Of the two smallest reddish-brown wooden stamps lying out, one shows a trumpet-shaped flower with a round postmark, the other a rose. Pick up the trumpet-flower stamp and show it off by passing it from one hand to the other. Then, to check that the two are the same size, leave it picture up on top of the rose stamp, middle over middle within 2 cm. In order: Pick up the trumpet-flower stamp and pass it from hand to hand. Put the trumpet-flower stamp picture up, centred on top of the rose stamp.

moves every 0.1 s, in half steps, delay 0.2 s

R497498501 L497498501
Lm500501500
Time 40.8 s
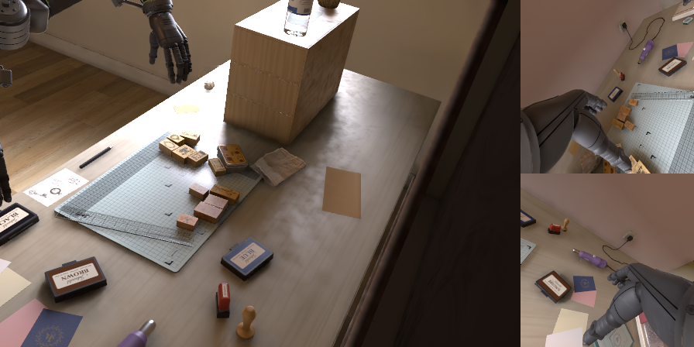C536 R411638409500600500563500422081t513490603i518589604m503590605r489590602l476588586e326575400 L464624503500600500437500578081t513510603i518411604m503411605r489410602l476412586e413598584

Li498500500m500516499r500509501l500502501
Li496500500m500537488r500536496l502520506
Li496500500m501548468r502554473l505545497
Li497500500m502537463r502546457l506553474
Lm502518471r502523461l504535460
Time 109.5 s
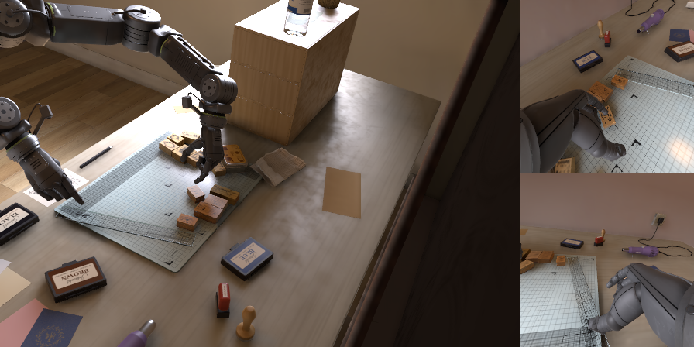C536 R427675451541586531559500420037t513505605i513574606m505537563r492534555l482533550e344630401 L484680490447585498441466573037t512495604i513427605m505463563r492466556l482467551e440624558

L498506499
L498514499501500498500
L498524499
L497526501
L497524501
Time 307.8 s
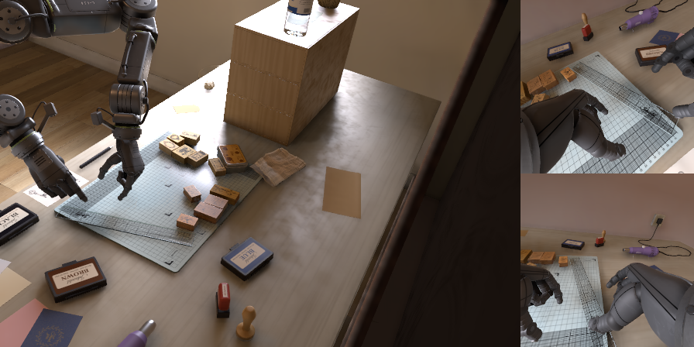C536 R428675454543586529558499419037t513505605i513574606m505537563r492534555l482533550e346633403 L440686473451586484424466555037t512495604i513426606m505463563r492466556l482467551e436616565

L482476492
R499500502 L494452493498500499500
R509502510 L515422487493498497500
R521506522 L534398478484498493500
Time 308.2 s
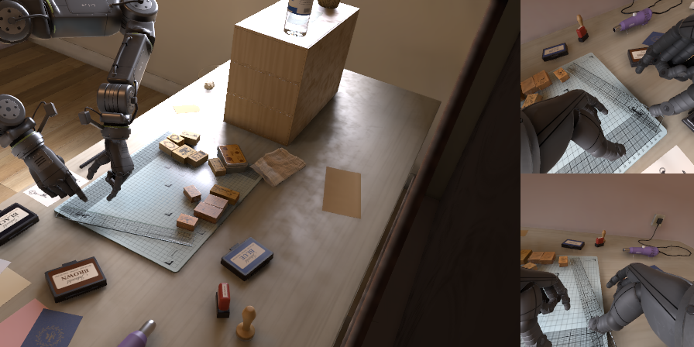C536 R428675454543586529558499419037t513505605i513574606m505537563r492534555l482533550e346633403 L435685471451585484424466555037t512495604i513426606m505463563r492466556l482467551e437618564

R538516539502500501500 L552388466477496492500
R550526549e540522557 L565388461474496490500
R550536549 L566398459474496490500
R542540543 L560412463476496489500
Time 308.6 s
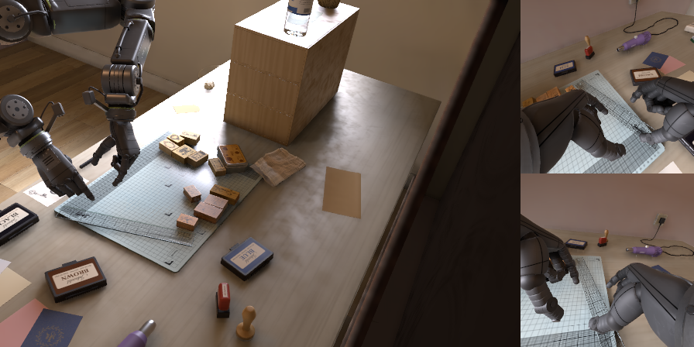C536 R432676458542586530558500419037t513505605i513574606m505537563r492534555l482533550e348634407 L441670467454586477422473557037t512495604i513426606m505463563r492466556l482467551e436613565

R527540532500500500500 L546430470482496492500
R515534520 L531446479487498494500
L516466488491498496500
hold
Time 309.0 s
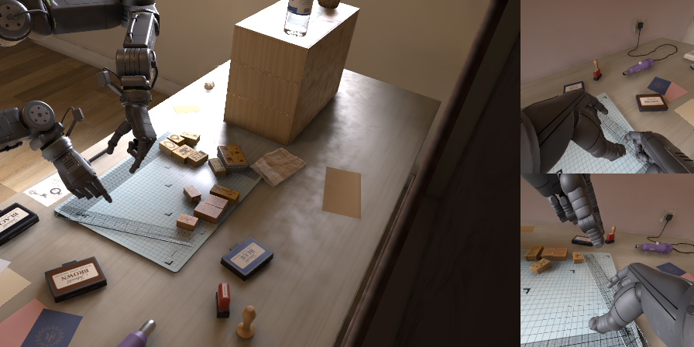C536 R439683464542586530558500419037t513505605i513574606m505537563r492534555l482533550e354638415 L451657462459584466420484558037t512495604i513426606m505463563r492466556l482467551e436614565

hold
R497500501
hold
hold
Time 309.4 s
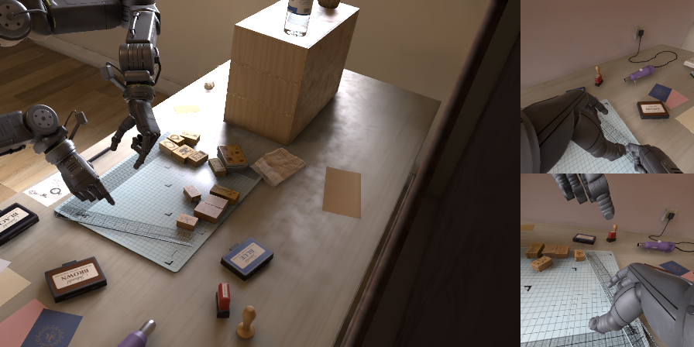C536 R440685465542586530558500419037t513505605i513574606m505537563r492534555l482533550e354639417 L452654460460584463419487558037t512495604i513426606m505463563r492466556l482467551e436614565

L512506512502504496500t500495500i500504500
L529514524503508493500t500489500i500509500
L551524543506514487500t500489500i500510500
L569534557507518484500t500489500i500510500e488480517
L582540567509522480500t500491500i500512500e486480516
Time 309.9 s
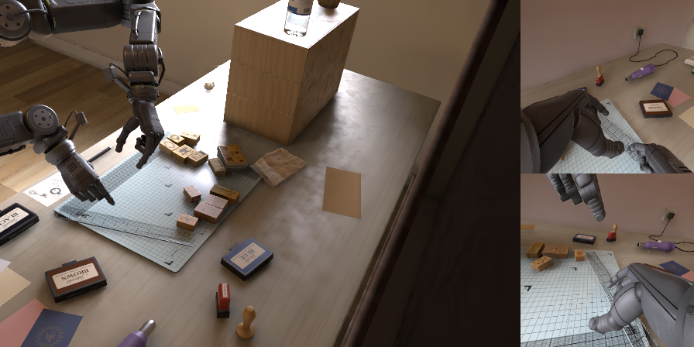C536 R439685465542586530558500419037t513505605i513574606m505537563r492534555l482533550e354639417 L455655462461585465420488559028t512489605i513432606m505463563r492466556l482467551e436613565

L588544572507522479500t500491500i500506500e491488511
L587550574508522477500t500497500i500507500
L588554572508522477500t500496500i500505500
L585560571508522477500t500497499i500507498m500500499r500500499l500500499
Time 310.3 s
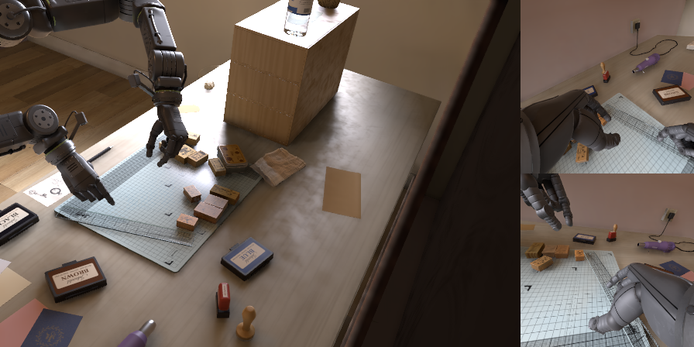C536 R439685465542586530558500419037t513505605i513574606m505537563r492534555l482533550e354639417 L468662473465590473427492568012t513478605i513443606m505463563r492466556l482467551e434609567

L580568566511524476500t502482494i503519493m500500498r500500498l500500498
L573578561511524476500t500498499i500503499m500500499r500500499l500500499
L563586555511524476500t499502501i499496502m500500501
L547586543508518482500i498490503m500500501r500500501l500500501
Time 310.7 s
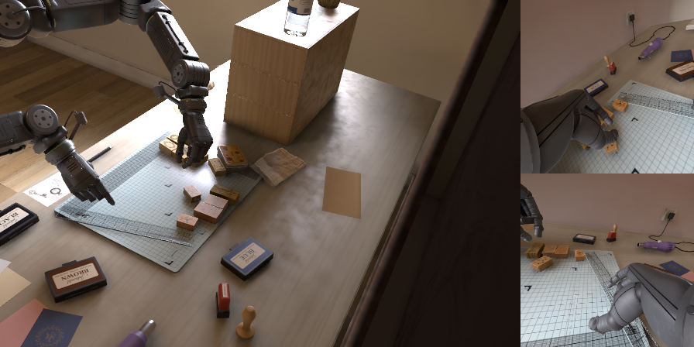C536 R439685465542586530558500419037t513505605i513574606m505537563r492534555l482533550e354639417 L481672484473594480435497576000t513469602i514456602m505463562r492466555l482467549e434610568

L530582531
L516568518
L507556510t501500500
L501540503
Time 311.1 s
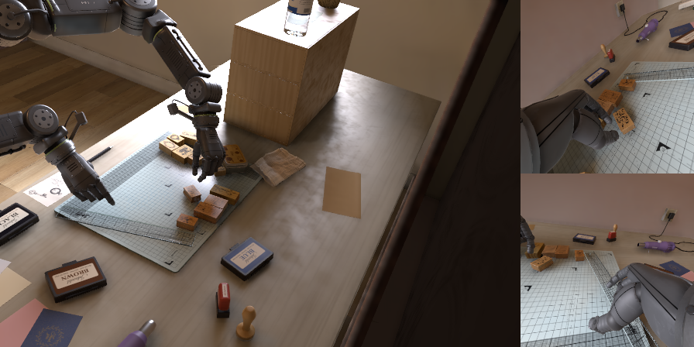C536 R440685465542586530558500419037t513505605i513574606m505537563r492534555l482533550e354639417 L489685491479597486442499582006t512474604i513448605m505463563r492466555l482467550e436616565

L497528501
L497516501
hold
hold
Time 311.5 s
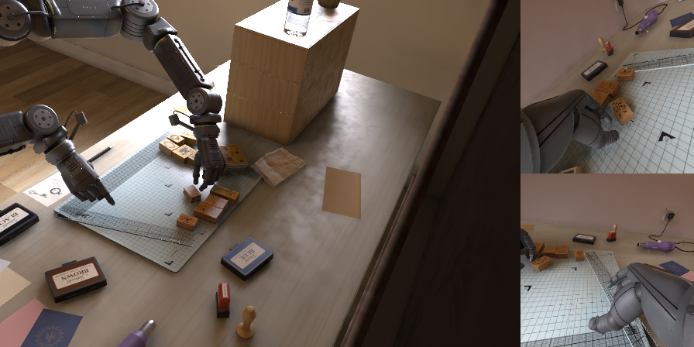C536 R439685465542586530558500419037t513505605i513574606m505537563r492534555l482533550e354639417 L490692491480597487442499582007t513474604i513447605m505463563r492466555l482467550e437620564

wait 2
L498498490497500501500
L498498479
L499498473497500503500
L499498473
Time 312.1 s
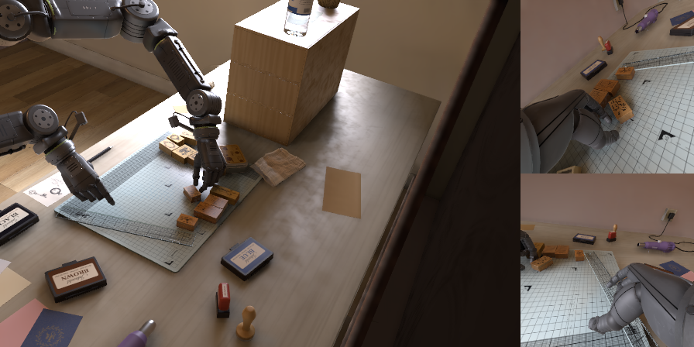C536 R439685465542586530558500419037t513505605i513574606m505537563r492534556l482533550e354639417 L490693491480597487442500582007t513474604i513447605m505463563r492466555l482467550e437620563

L494498480
L487498485497498501500
L475498487497498503500
L466498487496496505500
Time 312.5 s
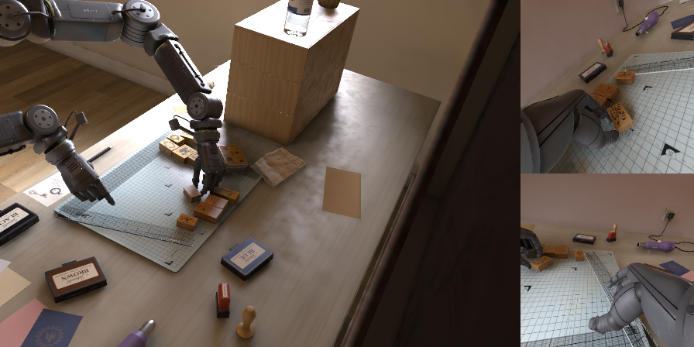C536 R440685465542586530558500419037t513505605i513574606m505537563r492534555l482533550e354639417 L490693487479597485442500582007t513474604i513447605m505463563r492466555l482467550e438623562

L456498485496496505500
L451498482496496505500
L446498478495496506500
L444498477495496506500
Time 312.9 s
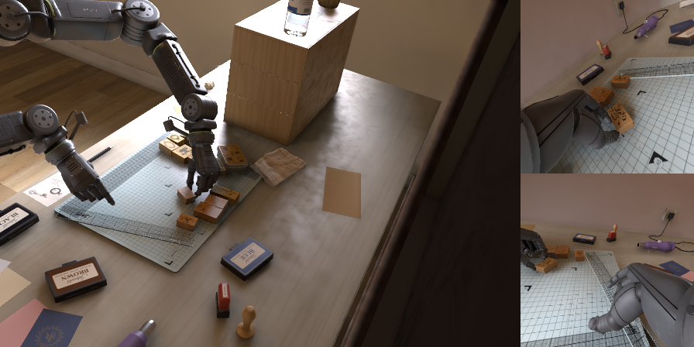C536 R439685465542586530558500419037t513505605i513574606m505537563r492534555l482533550e354639417 L486693485477596483441500581007t513474604i513447605m505463563r492466555l482467550e438622562

L444498477495494506500
L443498477495494506500
L442498478495494506500
L443498477495496506500
